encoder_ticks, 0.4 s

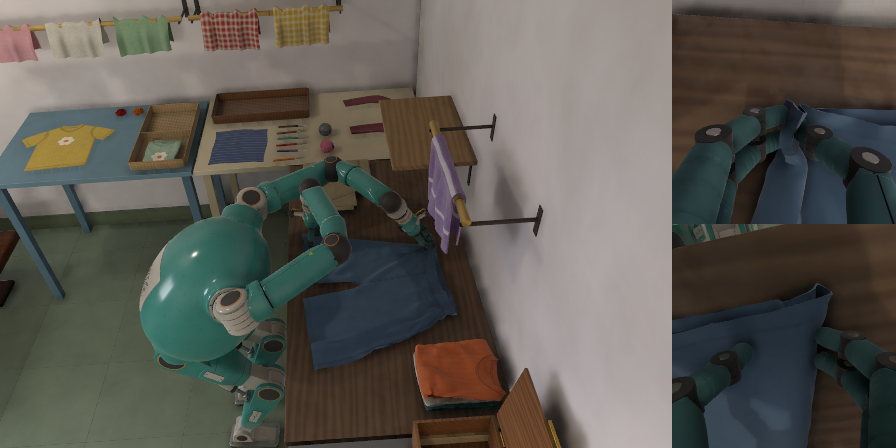R joints 142 8 -75 87 104 -87 27, 309 213 804, -3 2 -100, 12 99 2, 50, tips 0 -34 146, 12 33 146, -12 33 147. L joints 117 61 -68 92 -117 77 -29, 708 153 812, 57 0 -82, 1 -100 1, 1, tips 0 14 145, 12 -4 146, -12 -4 146. Torso joints 255. Base. Camera 398 -1233 2170, 0 74 -67, 100 -4 -5
3669,2143,1193,3036,3235,1056,2350,50,0,-34,146,12,33,146,-12,33,147,3380,2740,1273,3098,721,2922,1719,1,0,14,145,12,-4,146,-12,-4,146,255,0,0,2048

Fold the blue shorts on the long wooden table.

3666,2141,1190,3038,3232,1059,2352,50,0,-35,146,12,33,147,-12,33,147,3380,2740,1273,3098,721,2921,1720,0,0,-7,135,12,11,138,-12,12,138,255,0,0,2048
